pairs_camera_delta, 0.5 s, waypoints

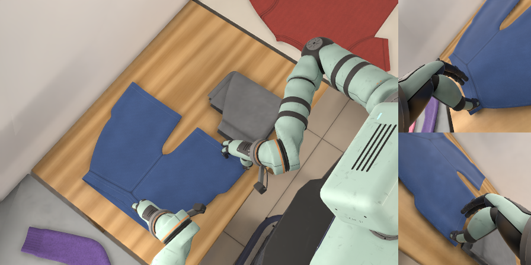R 96 72 1211, -1 38 93, -80 -56 22, 42, tips 13 12 104, 18 67 105, 4 67 105. L -114 207 1152, -1 38 93, 80 56 -22, 42, tips 13 -12 104, 18 -67 105, 4 -67 105. Base. Camera 1177, 1 -38 -92

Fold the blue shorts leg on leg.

R: position x=+0 y=+7 z=+16 rotation rx=+0.0 ry=+0.0 rz=+0.0 grip=+1 thumb thumb_x=+0 thumb_y=+0 thumb_z=+0 index index_x=+0 index_y=+0 index_z=+0 middle middle_x=+0 middle_y=+0 middle_z=+0 | L: position x=+0 y=+3 z=+7 grip=+1 thumb thumb_x=+0 thumb_y=+0 thumb_z=+0 index index_x=+0 index_y=+0 index_z=+0 middle middle_x=+0 middle_y=+0 middle_z=+0
